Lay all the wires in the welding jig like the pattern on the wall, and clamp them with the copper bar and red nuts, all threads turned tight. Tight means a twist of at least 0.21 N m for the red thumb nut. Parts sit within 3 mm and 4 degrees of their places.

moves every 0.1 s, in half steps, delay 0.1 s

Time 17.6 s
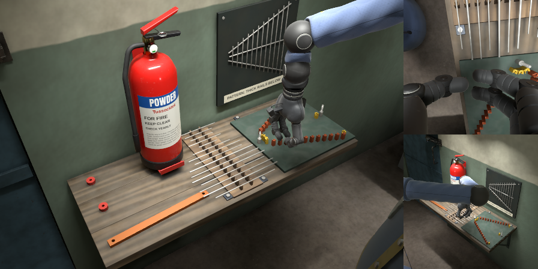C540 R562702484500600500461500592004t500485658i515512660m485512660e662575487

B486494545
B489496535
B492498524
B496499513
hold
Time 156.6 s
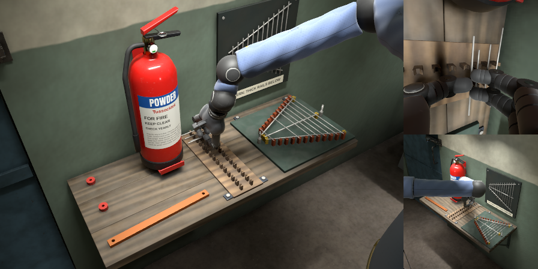C540 R499722517477589539454455576000t500491658i515509659m485509659e617597497

R528474503493478498500t500503499i500498500m500498500
R536474503493472496500
R543476506492468494500
R549478506490466494500
R556478509490464492500
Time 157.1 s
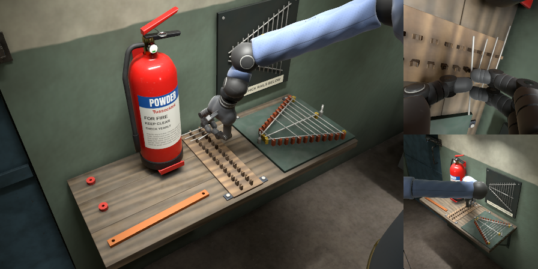C540 R507716518473592528435461566000t500491658i515509660m485509660e629592496

R560480510492462492500
R564482509492462492500
R566484510492462492500
R570486509493462489500
R572488509495462489500
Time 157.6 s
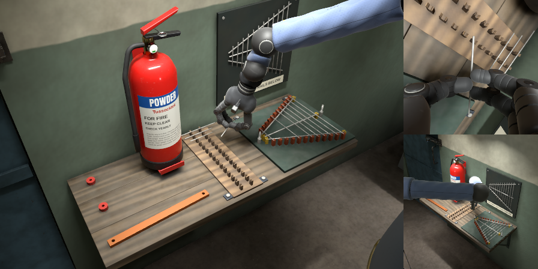C540 R524713520474596512414471542000t500491658i515509660m485509660e643586493

R572490509495462489500
R573492511495462489500
R572496509495464489500
R572498509497464488500
R570502509499462488500t500503497i500499499m500499499
